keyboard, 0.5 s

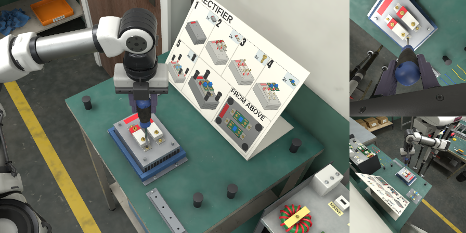R -71 668 527, -2 100 0, 100 2 1, 33. Base. Camera 906, 0 80 60, 100 0 0

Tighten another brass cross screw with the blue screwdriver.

> d3 s2 k1 e62 x9
